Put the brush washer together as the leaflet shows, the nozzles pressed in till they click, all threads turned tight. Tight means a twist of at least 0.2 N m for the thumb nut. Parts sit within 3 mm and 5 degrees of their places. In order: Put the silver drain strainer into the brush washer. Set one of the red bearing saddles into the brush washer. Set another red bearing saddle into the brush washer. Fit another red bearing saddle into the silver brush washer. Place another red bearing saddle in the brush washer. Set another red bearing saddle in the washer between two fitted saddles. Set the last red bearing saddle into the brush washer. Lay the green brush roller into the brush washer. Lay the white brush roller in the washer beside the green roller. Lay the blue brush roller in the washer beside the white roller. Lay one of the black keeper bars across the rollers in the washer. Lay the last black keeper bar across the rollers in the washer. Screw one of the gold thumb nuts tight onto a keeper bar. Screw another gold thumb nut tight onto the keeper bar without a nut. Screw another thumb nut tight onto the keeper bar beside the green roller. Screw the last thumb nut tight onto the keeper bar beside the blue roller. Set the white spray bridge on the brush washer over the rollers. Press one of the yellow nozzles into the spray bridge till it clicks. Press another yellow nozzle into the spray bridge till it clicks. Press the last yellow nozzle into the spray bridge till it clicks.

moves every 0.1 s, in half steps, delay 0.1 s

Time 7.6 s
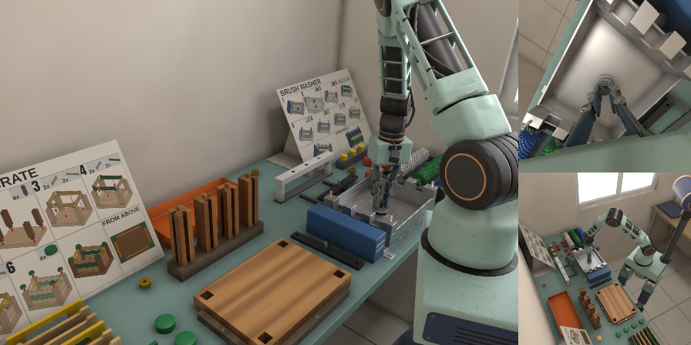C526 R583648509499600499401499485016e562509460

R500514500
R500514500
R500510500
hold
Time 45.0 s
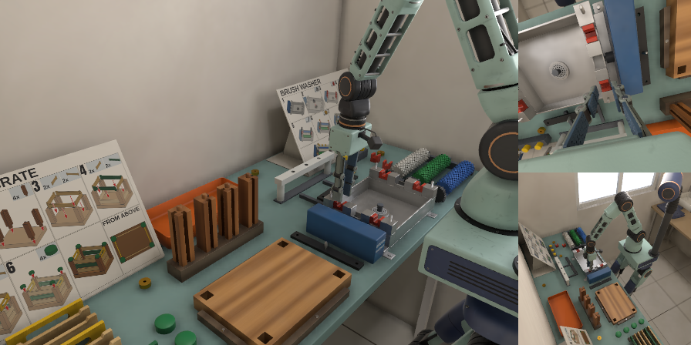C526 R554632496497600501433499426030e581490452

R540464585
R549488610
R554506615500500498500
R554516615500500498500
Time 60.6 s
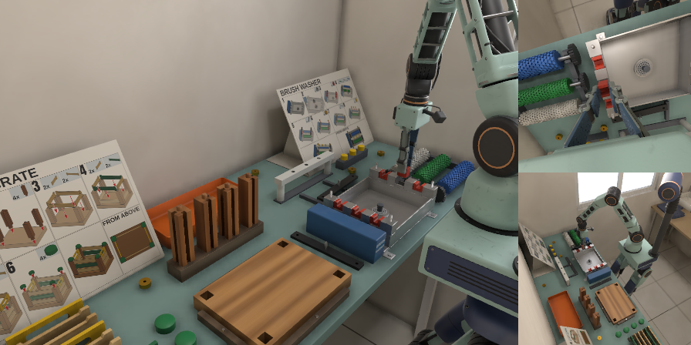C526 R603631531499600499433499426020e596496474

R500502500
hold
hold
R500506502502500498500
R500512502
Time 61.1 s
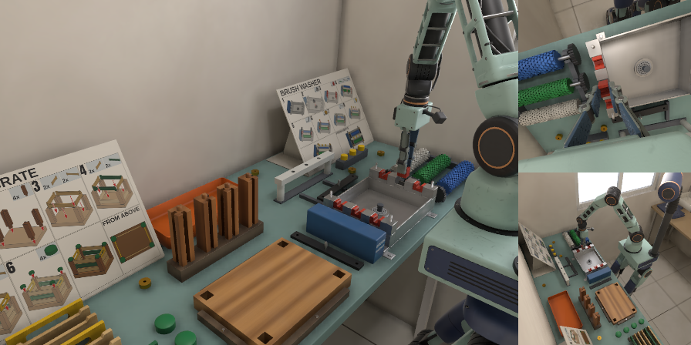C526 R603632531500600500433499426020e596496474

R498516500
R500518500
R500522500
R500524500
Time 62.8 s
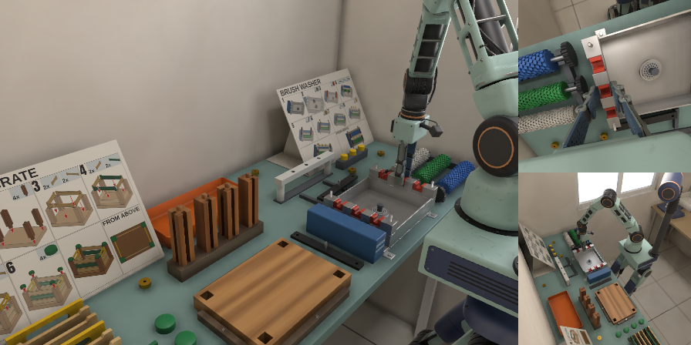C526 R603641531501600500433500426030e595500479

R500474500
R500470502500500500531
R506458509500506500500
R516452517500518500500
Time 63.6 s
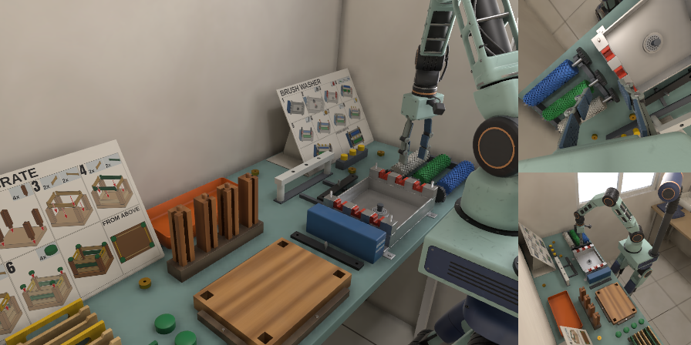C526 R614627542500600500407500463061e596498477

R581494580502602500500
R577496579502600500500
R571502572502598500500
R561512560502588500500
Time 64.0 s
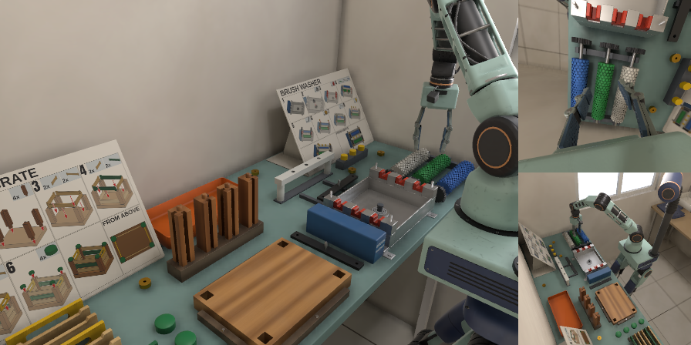C526 R631626559500600499408500539061e596510491

R540532540502554500500
R521544520
R506534507
R500514502
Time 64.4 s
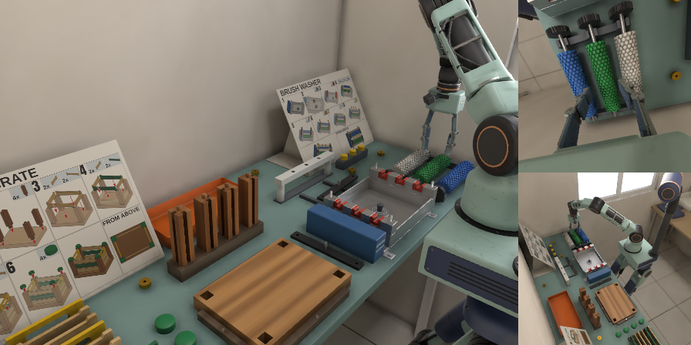C526 R639633566500600499426501567061e599522500

R500504498502500500500
hold
hold
hold
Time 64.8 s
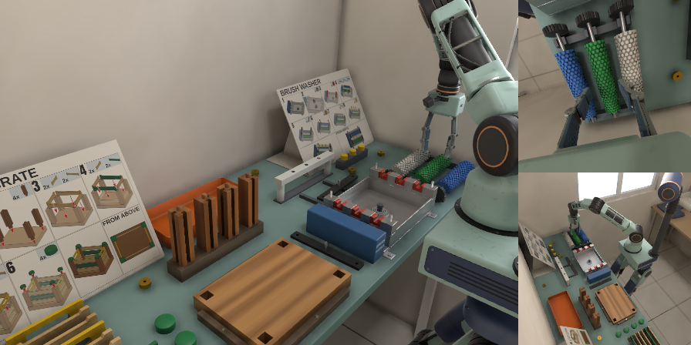C526 R639634566500600500426500567061e599522501

R500518500
R498536500
R498542500
R500538500
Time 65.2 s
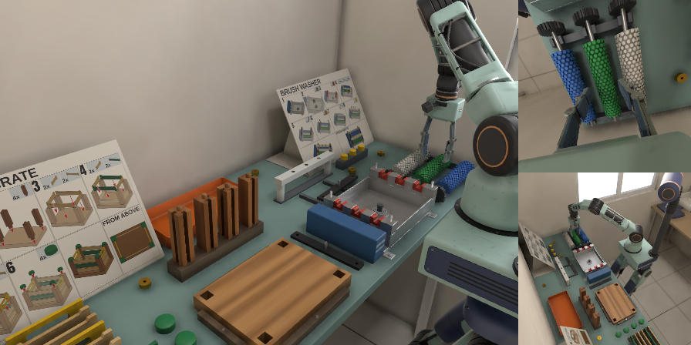C526 R639639566500600500426500567061e599524502

R502536498
R500534500
R498530500
R498528500
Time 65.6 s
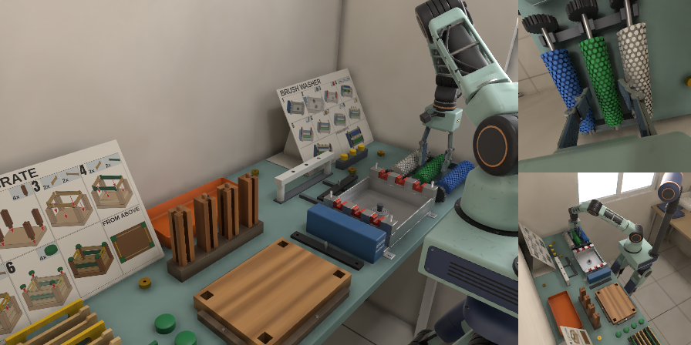C526 R639646566500600500426500567061e600528504

R500516500e493512506
Re492506502
hold
R500500500500500500460
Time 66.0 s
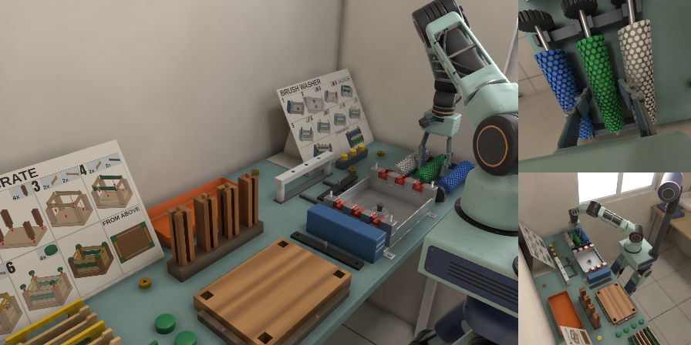C526 R639650566500600500426500567061e599530506

R500500500500500500460
R500500500500500500460
R500500500500500500460
R500500500500500500490
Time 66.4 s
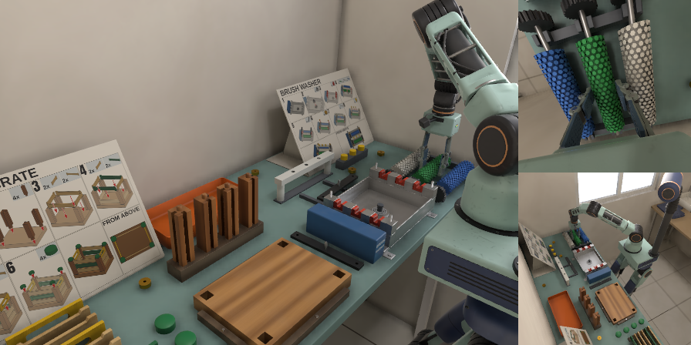C526 R639650566500600500426500567047e599530506

R500500500500500500490
R500500500500500500490
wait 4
R500482500
R500462500
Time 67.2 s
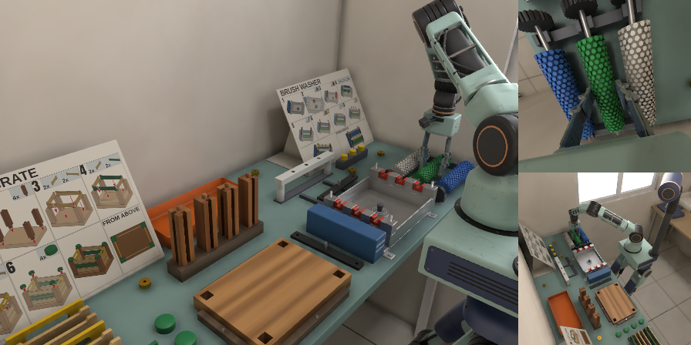C526 R639650566500600500426500567047e599530506

R500442500
R500428498
R494410491
R485402477
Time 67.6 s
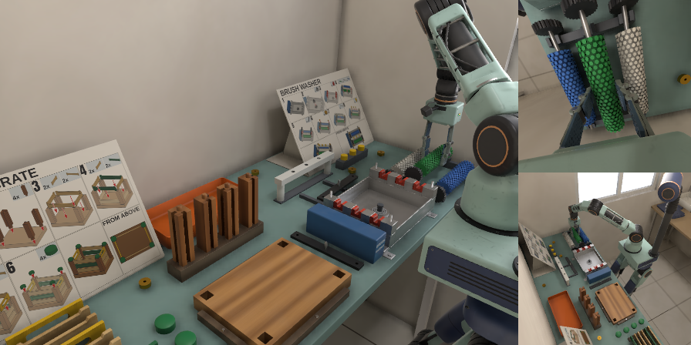C526 R639638566500600500426500567047e599524502

R464424449
R447460420
R436484408500500500500
R435492404
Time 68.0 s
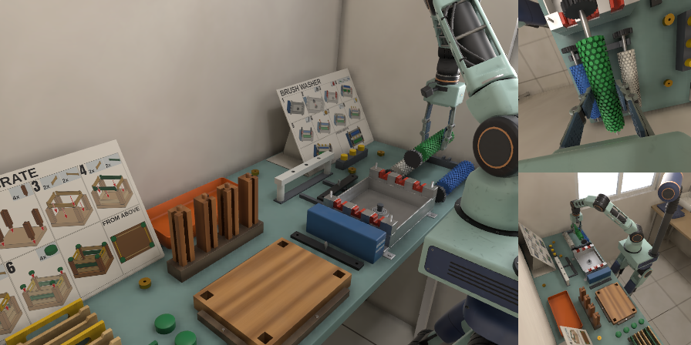C526 R631623556500600501426499567047e593509489

R435496404e465454428
R435498404e471458425
R435496404498500498500e483458422
R435496404
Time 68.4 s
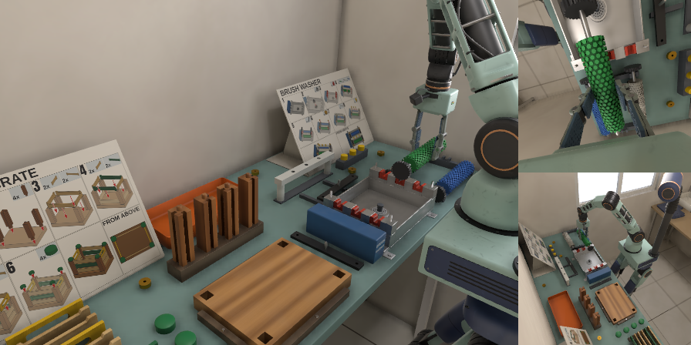C526 R617622534500600502426499567047e586498471

R433496404
R433498404
R438504407
R444514416
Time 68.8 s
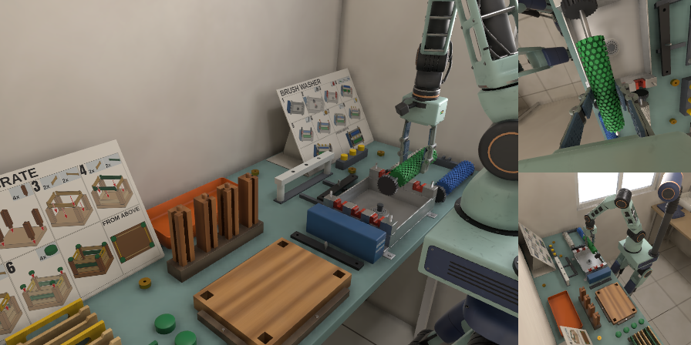C526 R602622513501600501426500567047e586489453

R461530445
R482540475
R497530495
R500512500500500502500
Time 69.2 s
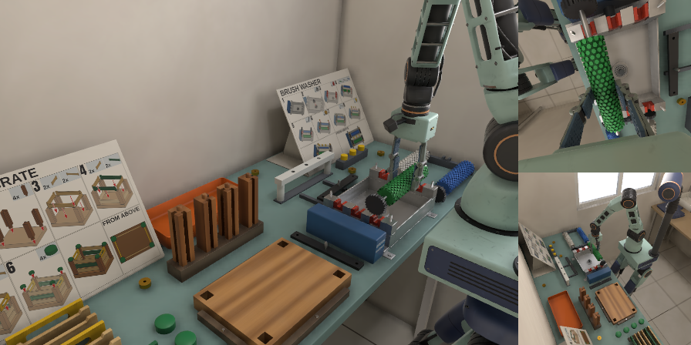C526 R594627500501600501426500567047e585488448

R500502500
R500500500
hold
hold
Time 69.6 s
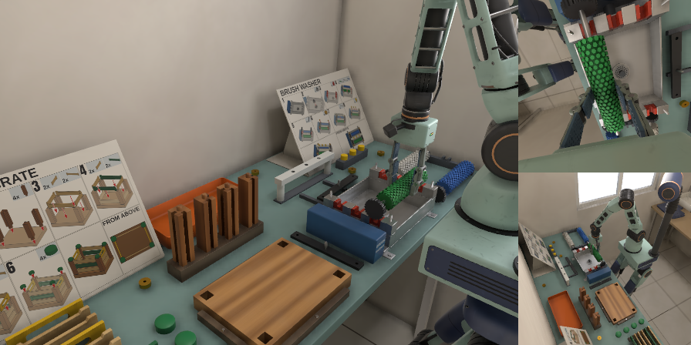C526 R593630500501600501426500567047e585488450

hold
R500516500
R500530498498500500500
R500528498
R500518500
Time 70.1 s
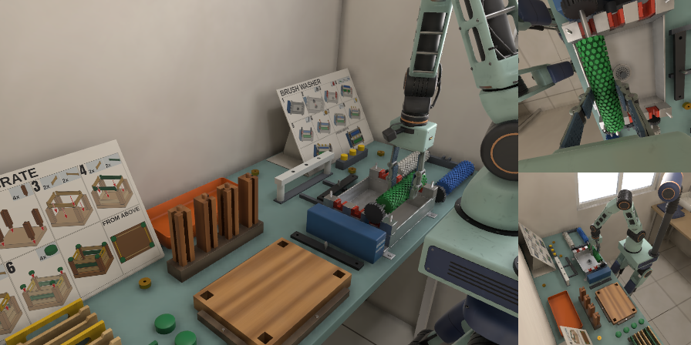C526 R593633500501600501426500567047e583490453

R500514498
R500514498
R500516500
R500516500
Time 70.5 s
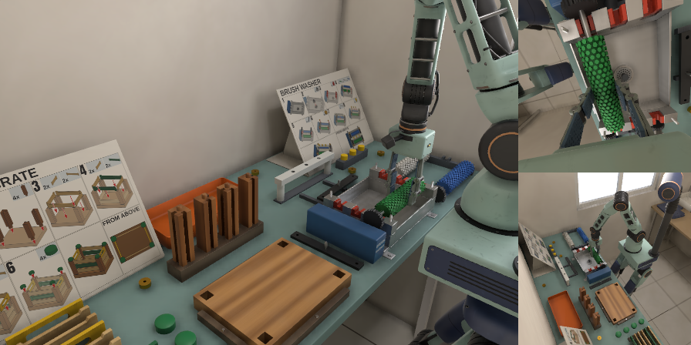C526 R593638499500600500426500567047e581492457

R500510500
hold
hold
hold
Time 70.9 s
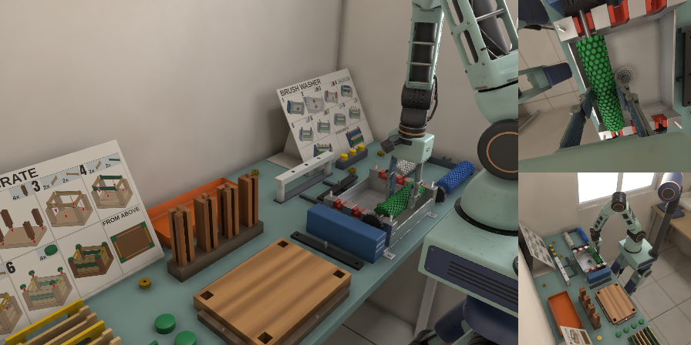C526 R593641499500600500426500567047e581493460

hold
R500502500500500500510
R500502500500500500509
hold
hold
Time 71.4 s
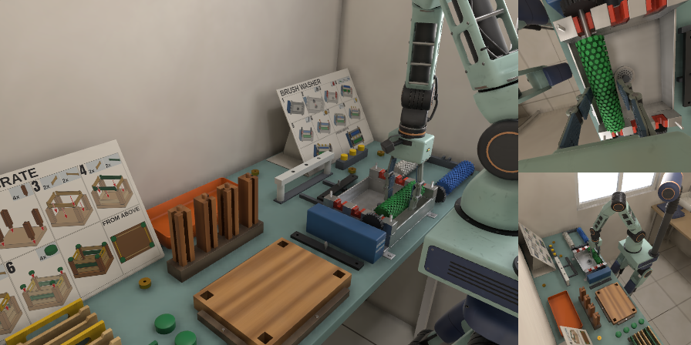C526 R593641499500600500426500567056e581494460

hold
hold
R500472500
R500444500500500500505
R501426504
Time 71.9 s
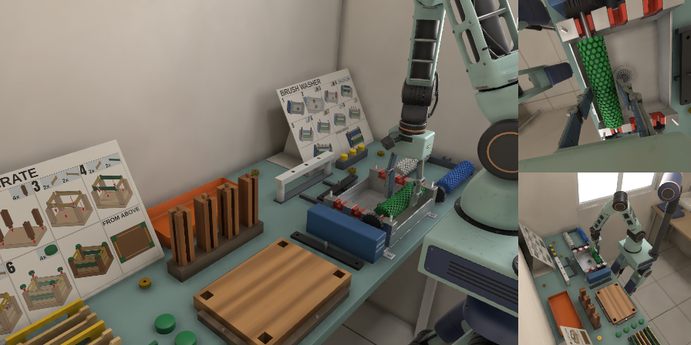C526 R593639500500600500426500567056e582492458

R506424517500500500500
R523448556
R540478596e477524552
R547496617
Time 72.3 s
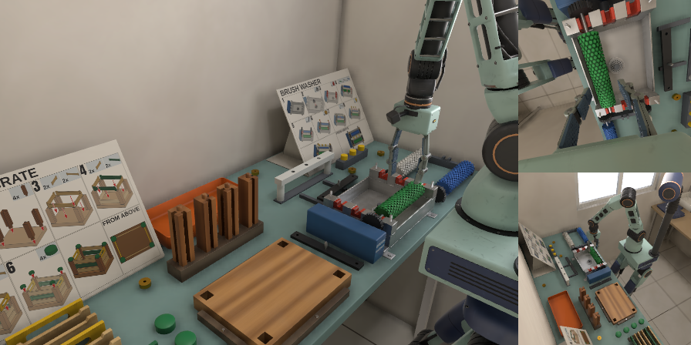C526 R596624508500600500426499567061e587487449

R547502619
R549502616
R549502618
R547502619
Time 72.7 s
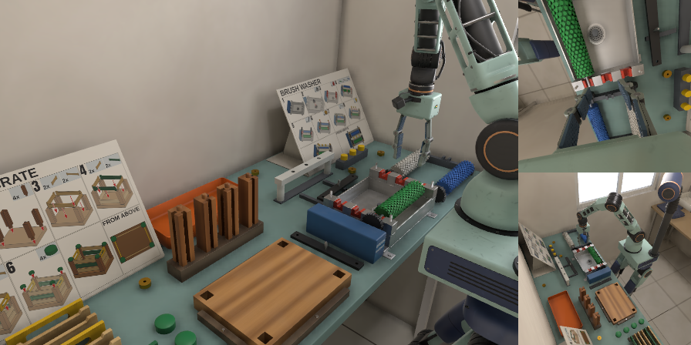C526 R607624534500600499426500567061e582497468

R547502619
R547502617
R546504615
R546510615502500500500e534578578
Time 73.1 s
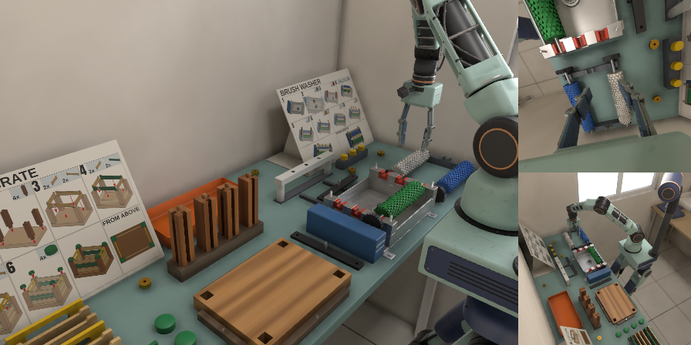C526 R616624556500600499426501567061e586510487

R542522605e537584574
R526540570
R511550532
R502534510
